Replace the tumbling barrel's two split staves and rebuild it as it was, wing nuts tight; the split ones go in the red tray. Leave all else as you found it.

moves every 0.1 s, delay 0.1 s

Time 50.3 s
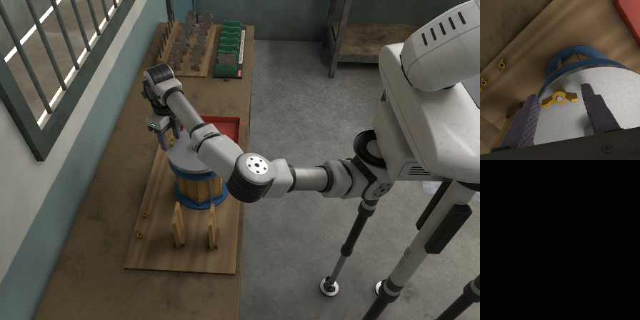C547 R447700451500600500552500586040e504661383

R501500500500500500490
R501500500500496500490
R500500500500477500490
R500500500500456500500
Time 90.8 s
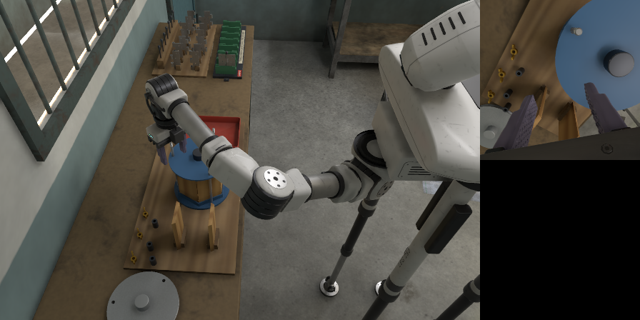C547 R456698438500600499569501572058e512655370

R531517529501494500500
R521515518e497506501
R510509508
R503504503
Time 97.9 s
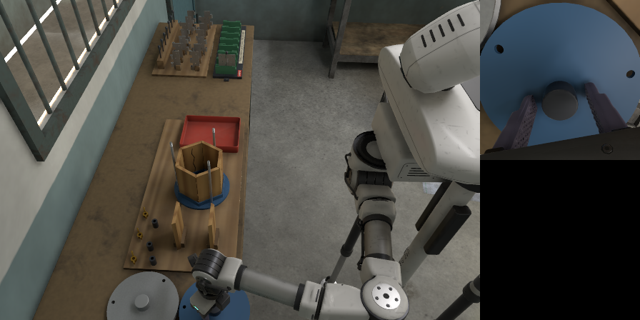C547 R483751345500600500566500575058e569687320

hold
R500492500
R500484500
R501480500
R501481502500500500472
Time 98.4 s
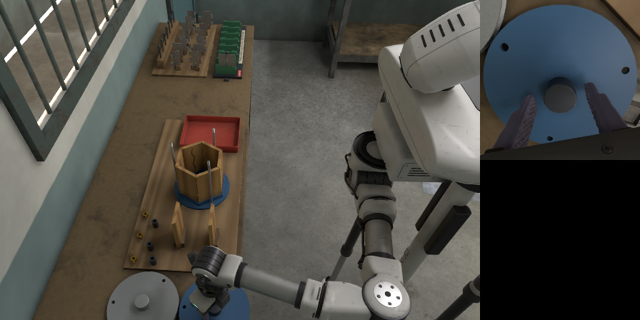C547 R483746345500600500566500575058e570684320

R500480508
R500477517
R500470530500503500500
R500464541500506500500
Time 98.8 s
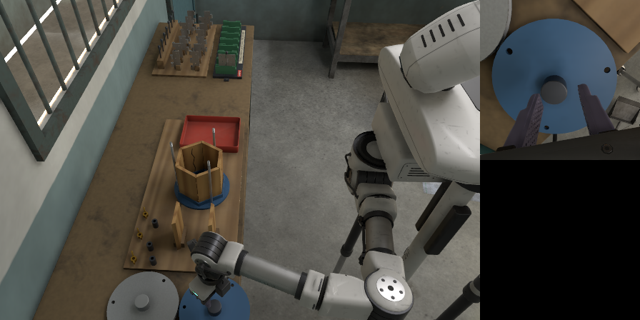C547 R483736352500600500567500574030e568679321

R500461549501509500500
R501461551501511500500
R500462552500514500500
R500463554500516500500
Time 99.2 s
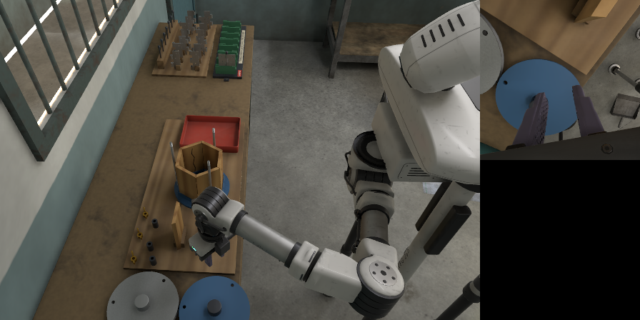C547 R483720373499600500578501563030e560670325

R500464555500517500500
R501466555500518499500
R501468556501519499500
R501469557501519500500
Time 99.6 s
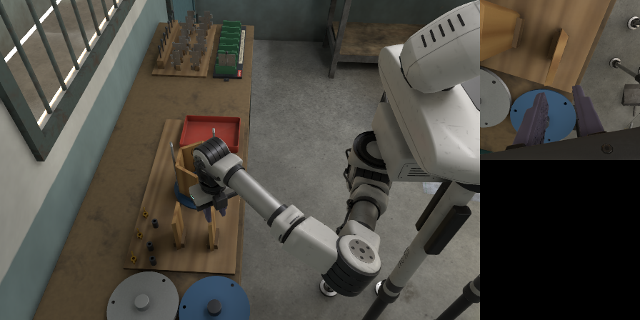C547 R484705396500600500591500541030e547662333

R501472558501519500500
R501475559500519500500
R500479561500518500500
R501485563500516500500
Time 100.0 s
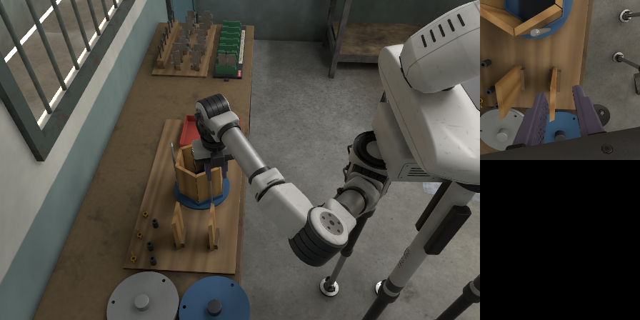C547 R484695420500600500599500515030e532655346

R501497562500514500500
R501511558501512500500
R500529546501509500500
R499541532500506500500
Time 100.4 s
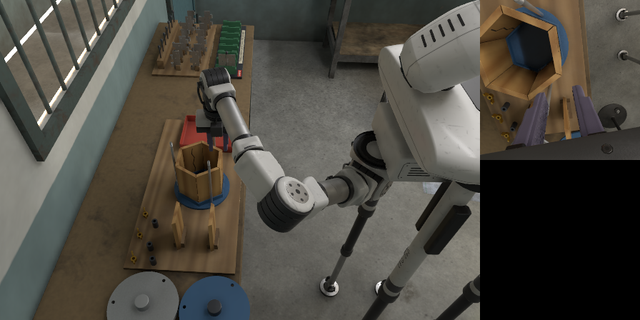C547 R484698444500600500600500497030e519654361

R500540517500504500500
R500530507
R500516501
hold
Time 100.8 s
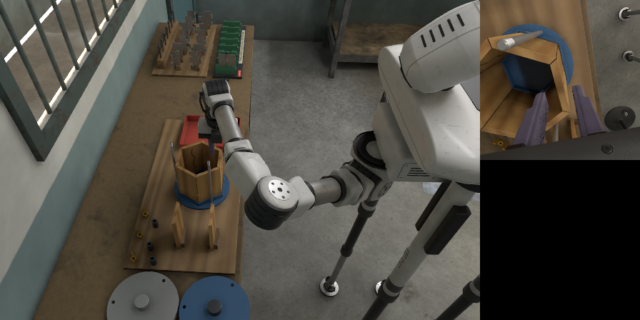C547 R485711448500600500600500493030e514659364

hold
hold
hold
R500510500
R500519500
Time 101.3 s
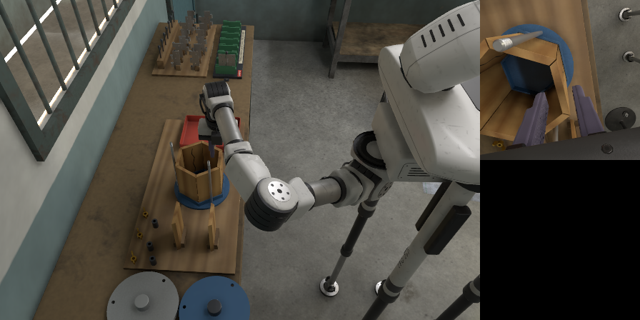C547 R484713448500600500600500493030e514660363

R500523500
R500520500
R500512500
R500504500
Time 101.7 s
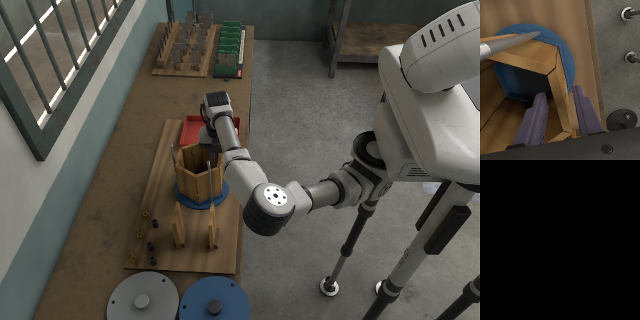C547 R484720448500600500600500493030e513664363

hold
R500500500500500501470
hold
hold
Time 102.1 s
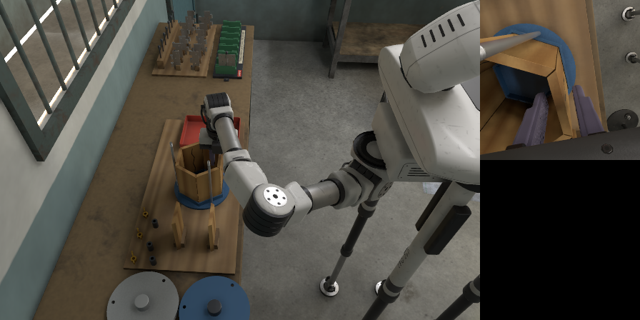C547 R484721448499600500600501493030e514663363

hold
hold
hold
hold
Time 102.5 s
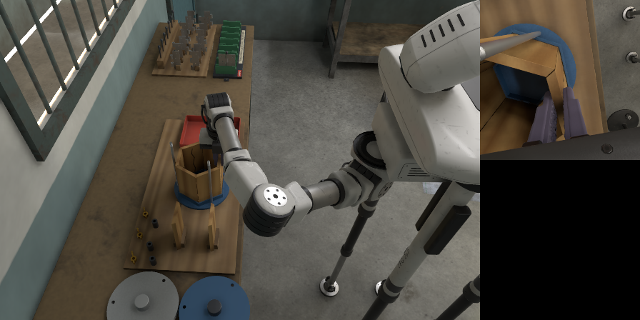C547 R485721448500600500600500493009e514663363

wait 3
R500494500
R500489500
R500486500
R502487500
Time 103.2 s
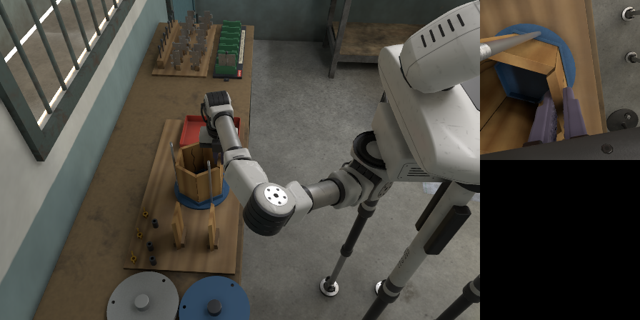C547 R485718448500600500600500493009e514662363

R510488499
R520489499
R529488504
R534487513500500502500
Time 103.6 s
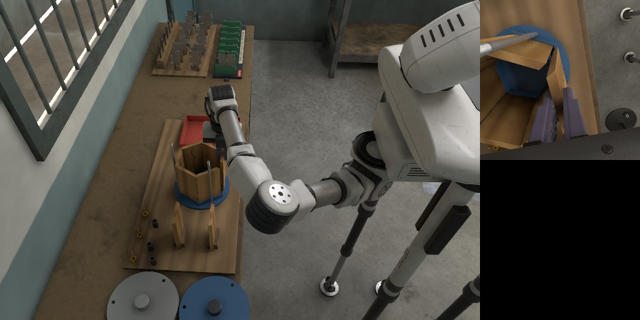C547 R490713448499600500600501493009e516659362

R530489533501500507500e488495520
R521492551501500513500e476500540
R507496563501500518500e470503556
R494498566502500523500e476498562
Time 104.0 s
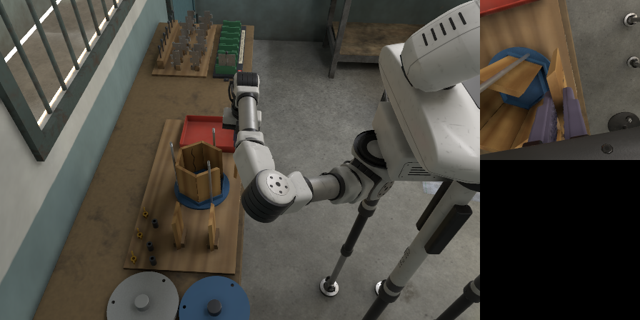C547 R501709463486599500599514493009e508657376

R481500565503500526500e480501564
R472501562503500527500e487499562
R464503559502500526500
R459504556502501525500e494506553
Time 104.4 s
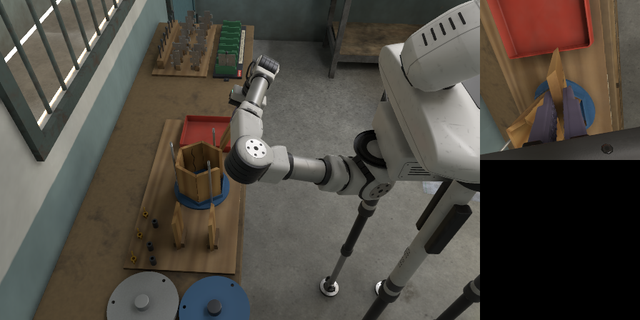C547 R492709490452588503588548494009e503656402

R456508549502501520500e493518546
R456513541501500515500e495520538
R464515529500500510500
R476514517
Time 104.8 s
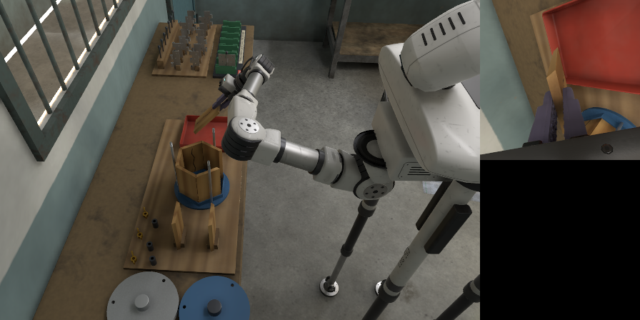C547 R475713510431573505572569495009e501663419

R488509507
hold
R498501499
R499500499500500501500
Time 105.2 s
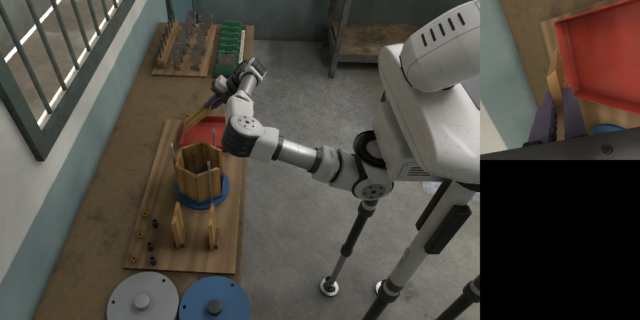C547 R471716513430571505571570495009e500664421

hold
hold
R500509500
R500518500
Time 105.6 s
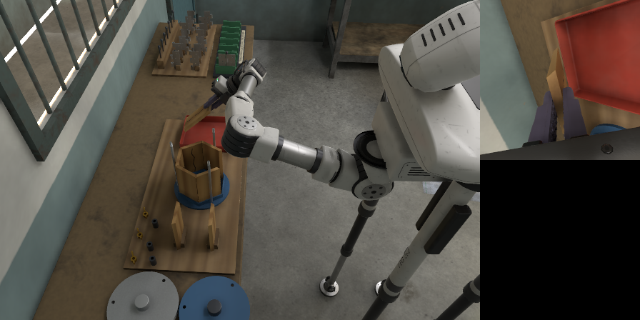C547 R471716513429570505570571495009e500665421

R501524500
R501524500
R501520500
R501514500500500500540
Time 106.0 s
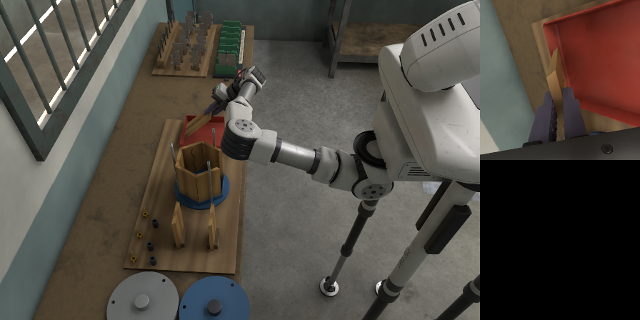C547 R471726513429571505570571495009e499669422

R500507500500500500540
R500502500500500500540
R500500500500500500540
R500500500500500500540
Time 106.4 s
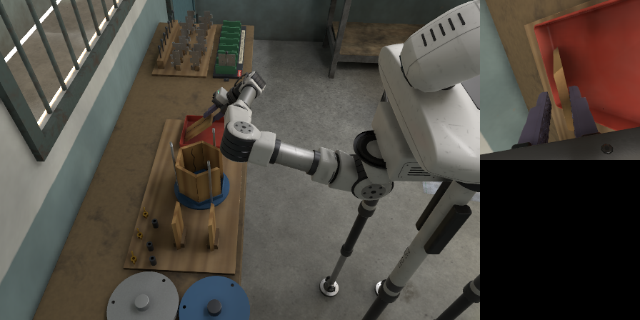C547 R471729513429571505570571495037e499670422

hold
hold
hold
hold
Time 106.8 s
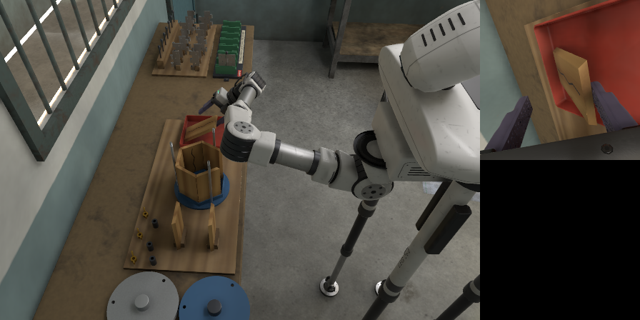C547 R471729513429571505570571495070e499670422

hold
R506508500
R512516499
R513521499
R510521499
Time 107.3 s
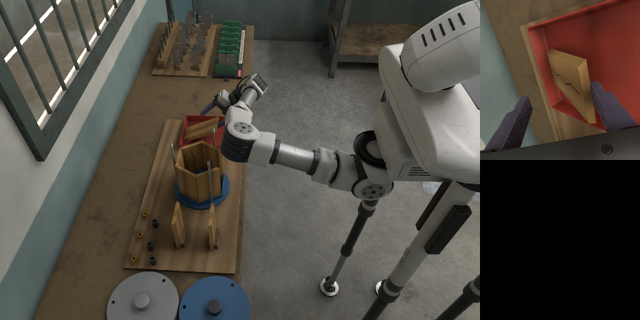C547 R474733512429571505570571495070e499672423

R507521500
R505518500
R507510500
R510504499
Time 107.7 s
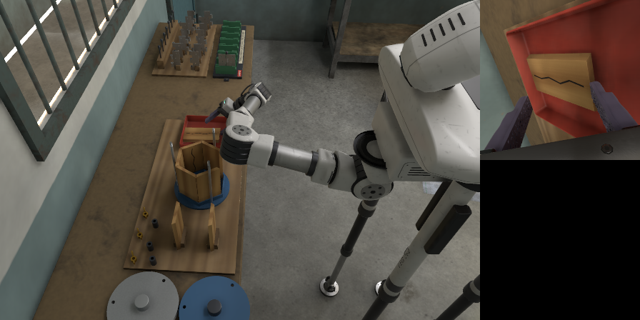C547 R477741512429571505570571495070e498676425

R512500499
R511498499
R508490500
R505482500
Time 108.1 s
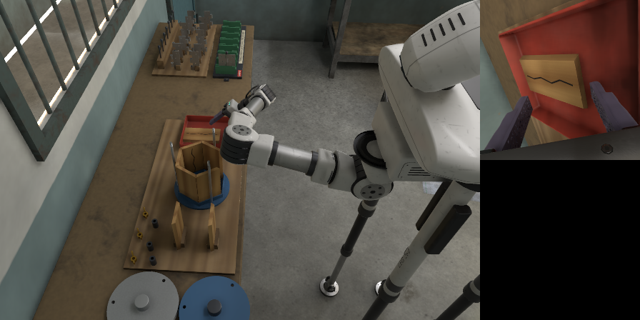C547 R481741512429571505570571495070e498675425

R503477500
R502477499
R501485500
R501495500
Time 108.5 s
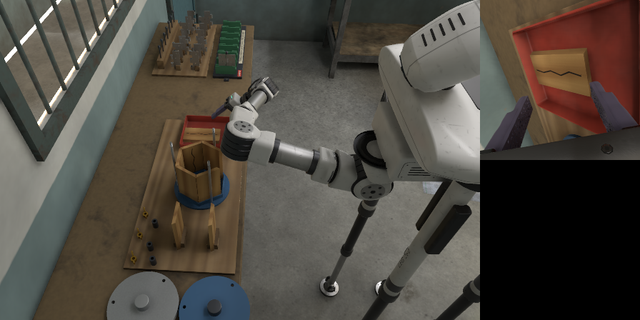C547 R483732512429571505570571495070e499671424

hold
R500500500
R500498500500500500460
R499488500500501499500
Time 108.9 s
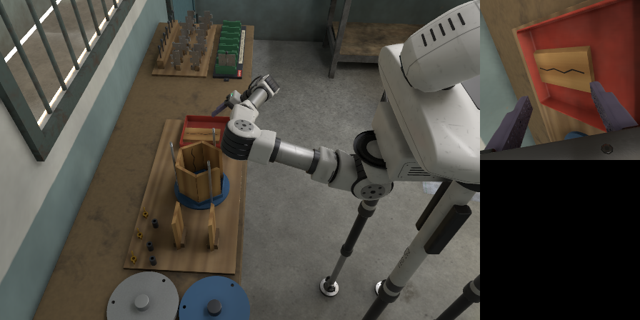C547 R483731512429571505570571495070e499670424

R497475498498503498500
R490462494493507493500
R482456489488512488500
R473458481484519482500e502484470
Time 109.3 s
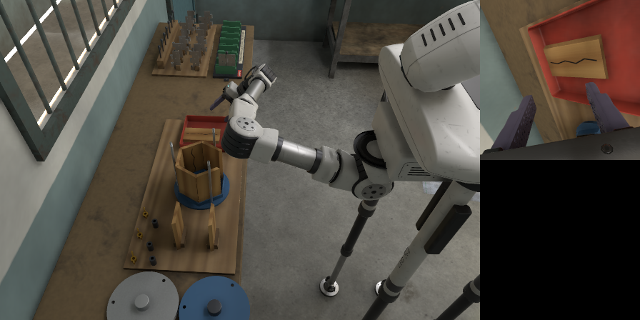C547 R479717509437577505575563481046e500663418

R467465472482525478500e500493467
R465476461482530475500e499501466
R469486453484534474500e498507469
R476496446487534474500
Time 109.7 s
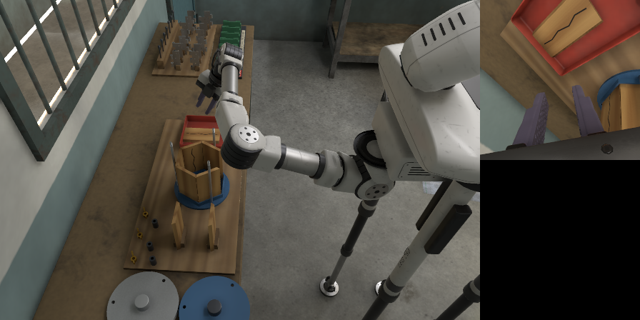C547 R465706495468595503574527438030e500662405

R482502442491532476500
R490508442494527481500
R497512446497520486500
R502513459498512491500
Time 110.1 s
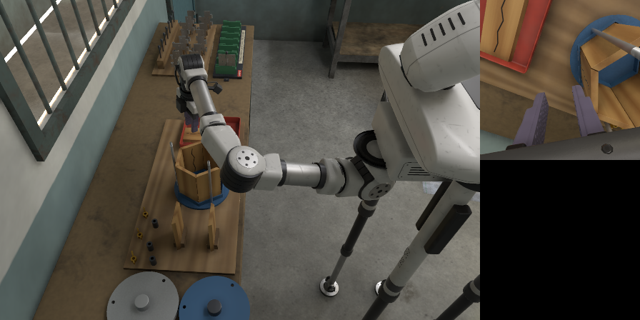C547 R461708471496600501548503413030e500668390

R503512473499505496500
R502508487
R501503495
hold
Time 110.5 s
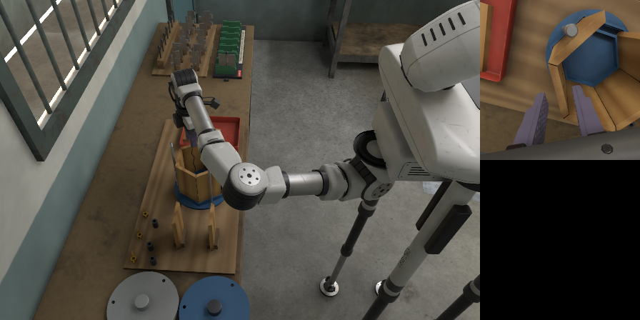C547 R461712464500600500544501410030e501671384

hold
R499509500
R499518501
R498522501500501500500
R499519501
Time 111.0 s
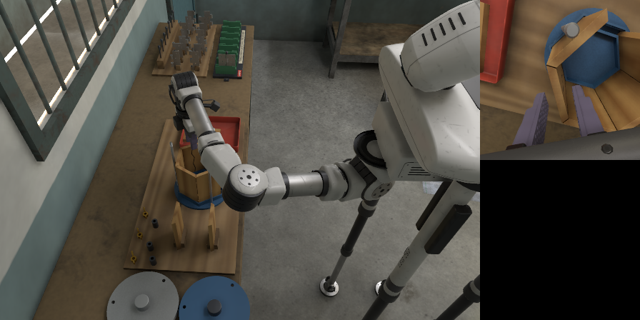C547 R461716464500600500545500410030e501673384

R499511500
hold
R500500500
R500500500500500500470
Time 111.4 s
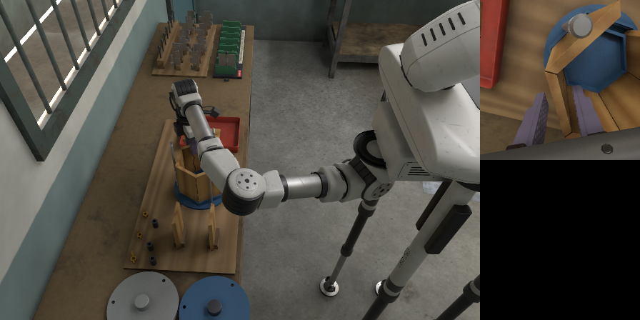C547 R461720464500600500544500410030e501675384

hold
hold
hold
hold
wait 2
